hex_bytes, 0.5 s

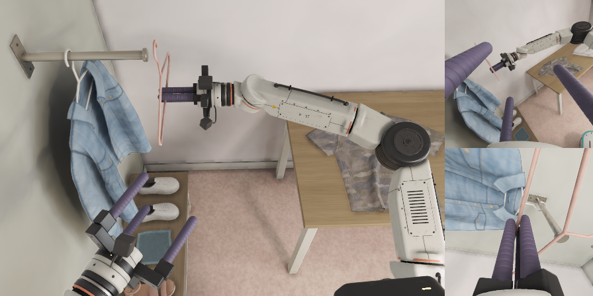R -164 717 707, -100 1 -2, 1 -50 -86, 11. L -115 587 311, 46 7 88, 88 12 -47, 116. Camera 1348, -1 80 60, 100 1 0

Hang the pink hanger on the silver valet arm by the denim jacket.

7CF7E79A57DB7FB808FFB7FF7FE805800800800000
